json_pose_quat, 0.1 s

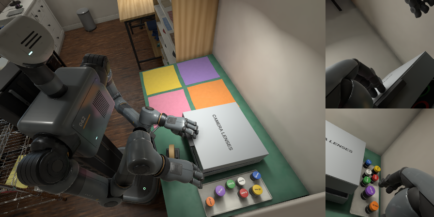R 467 -160 986, 0 0 -100, 100 0 0, 96, tips 17 -13 122, 29 106 124, 6 107 125, -18 107 121. L 486 38 894, 61 -10 -79, -77 13 -62, 30, tips 17 -25 122, 26 -71 124, 6 -73 124, -15 -72 121. Base. Camera 495 -309 1599, -18 57 -80, 98 13 -13
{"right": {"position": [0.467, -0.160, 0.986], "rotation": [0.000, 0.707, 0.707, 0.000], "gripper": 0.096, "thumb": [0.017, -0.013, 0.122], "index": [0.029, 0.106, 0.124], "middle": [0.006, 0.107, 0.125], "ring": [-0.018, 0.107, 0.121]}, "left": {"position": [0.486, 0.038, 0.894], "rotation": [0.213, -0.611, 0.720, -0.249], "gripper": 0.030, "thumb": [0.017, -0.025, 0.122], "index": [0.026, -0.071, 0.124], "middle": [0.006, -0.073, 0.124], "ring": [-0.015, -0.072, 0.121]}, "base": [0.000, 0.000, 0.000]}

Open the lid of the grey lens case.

{"left": {"position": [0.491, 0.040, 0.917], "rotation": [0.205, -0.618, 0.721, -0.239], "gripper": 0.012, "thumb": [0.017, -0.031, 0.122], "index": [0.026, -0.066, 0.123], "middle": [0.006, -0.070, 0.124], "ring": [-0.015, -0.068, 0.121]}}
